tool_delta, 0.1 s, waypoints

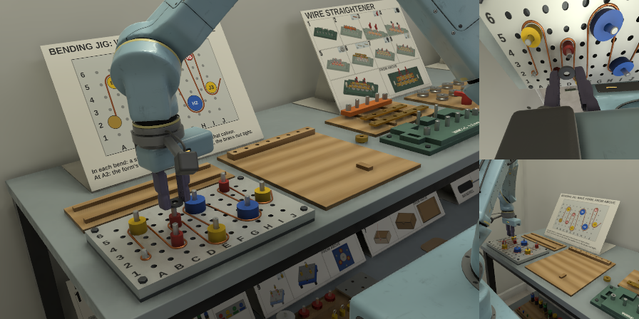R -121 290 598, 1 100 0, 74 -1 67, 22. Camera 368, -2 37 93, 100 6 0

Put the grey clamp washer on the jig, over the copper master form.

R481435509500500509478
